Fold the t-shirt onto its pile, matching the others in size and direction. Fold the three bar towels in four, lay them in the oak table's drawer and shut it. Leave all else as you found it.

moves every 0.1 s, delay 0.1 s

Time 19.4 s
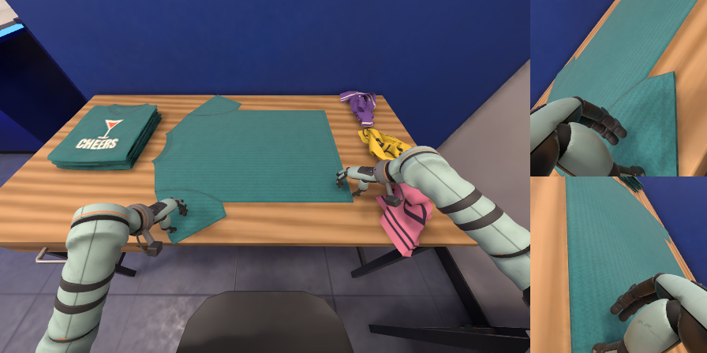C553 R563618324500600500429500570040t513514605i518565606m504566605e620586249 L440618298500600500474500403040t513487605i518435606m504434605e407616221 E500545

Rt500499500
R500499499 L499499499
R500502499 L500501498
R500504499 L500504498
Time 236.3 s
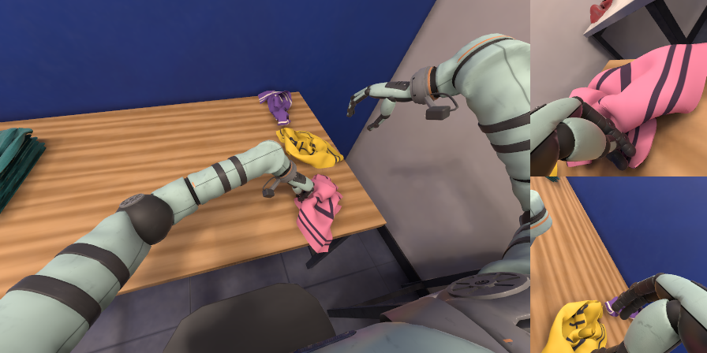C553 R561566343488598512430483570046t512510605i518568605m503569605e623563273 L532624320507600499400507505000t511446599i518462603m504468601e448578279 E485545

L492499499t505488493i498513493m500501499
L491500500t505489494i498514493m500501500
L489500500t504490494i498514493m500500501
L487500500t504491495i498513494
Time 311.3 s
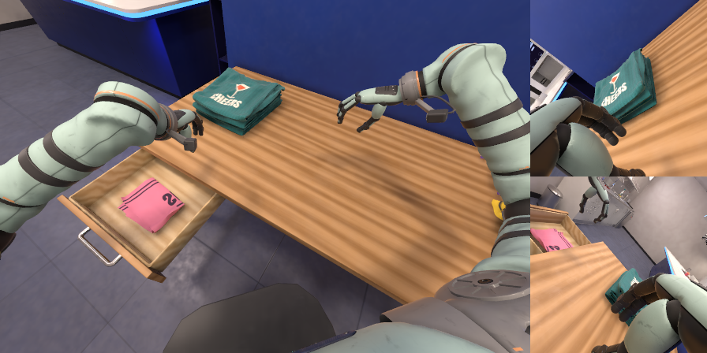C553 R557569343482598508411480541040t512513604i518566605m503566605e624565276 L459579334503598517487518402039t512486604i518434605m503435605e398566269 E485545

B495475449
B494471441
B493468434
B493465429
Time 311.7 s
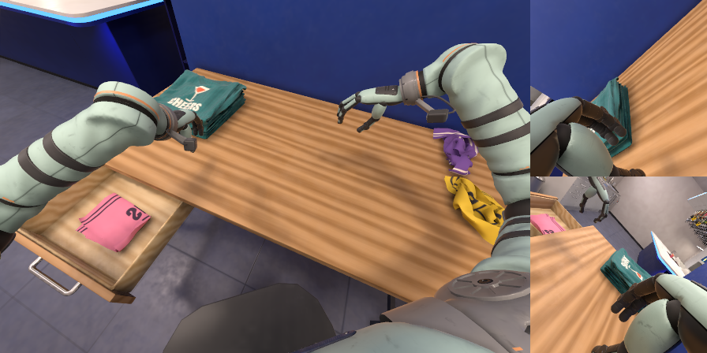C553 R557570343481598508411479541040t512513604i518566605m503566605e625565274 L459579334502598517487518402039t512486604i518434605m503435605e399566270 E485545

B492463425
B491462423
B491462422
B492462423
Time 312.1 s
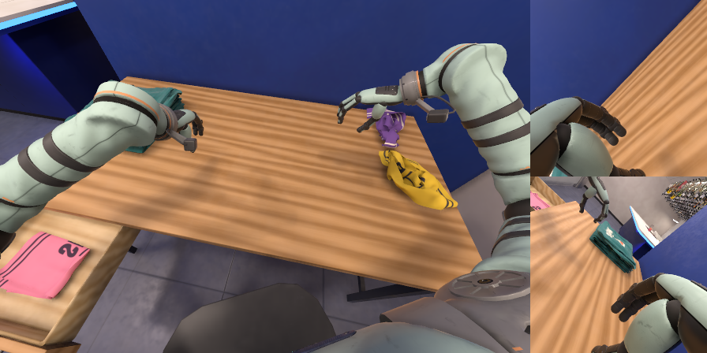C553 R557570343481598508411479541040t512513604i518566605m503566605e625565273 L459579334502598517487517402039t512486604i518434605m503435605e399566270 E485545

B492464427
B492466431
B493468436
B495472443
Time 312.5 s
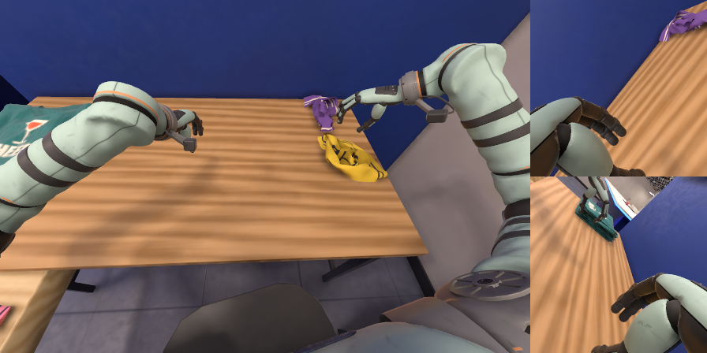C553 R556570343481598508411479541040t512513604i518566605m503566605e624565274 L458579334502598517487517402039t512486604i518434605m503435605e397566269 E485545

B495476451
B496481461
B498486472
B499491482
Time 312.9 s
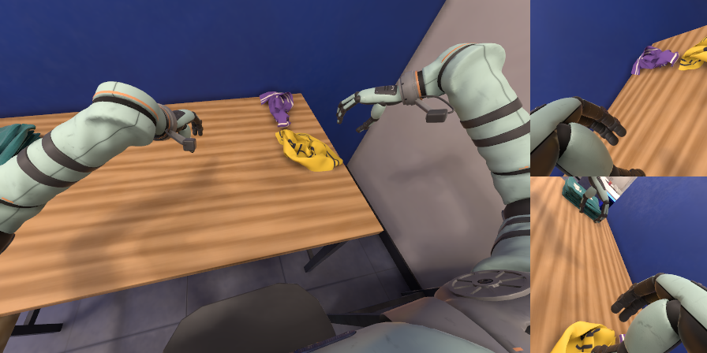C553 R556570343481598508411479541040t512513604i518566605m503566605e621565277 L458579334502598517487517402039t512486604i518434605m503435605e394566267 E485545

hold
hold
hold
hold
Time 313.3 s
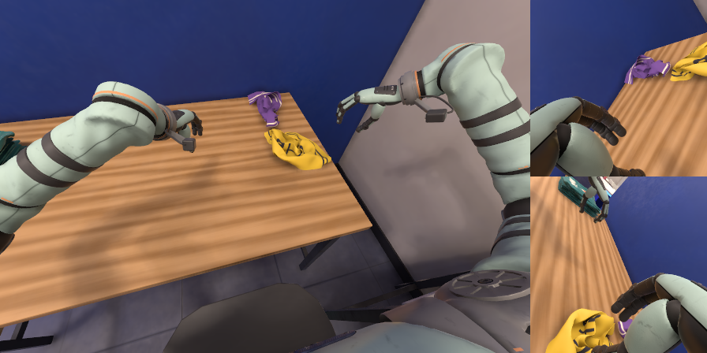C553 R556570343481598508411479541040t512513604i518566605m503566605e620565278 L458579334502598517487518402039t512486604i518434605m503435605e394566266 E485545

hold
hold
hold
hold
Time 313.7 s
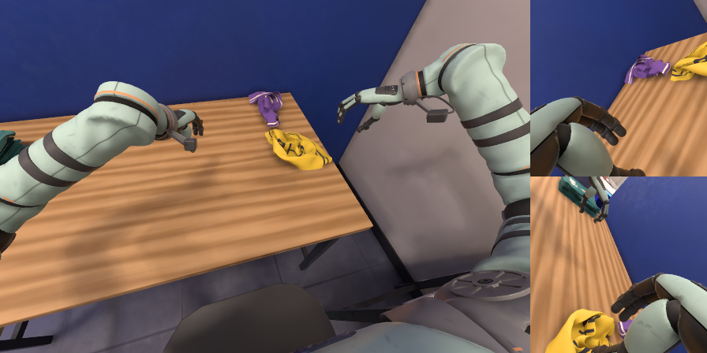C553 R557570343481598508411479541040t512513604i518566605m503566605e620565277 L459579334502598517487518402039t512486604i518434605m503435605e395566267 E485545

hold
R490500506500503499500 L494499495501502500500
R482503515499507499500 L489499492502504500500
R476505520499509498500 L484499490502505499500
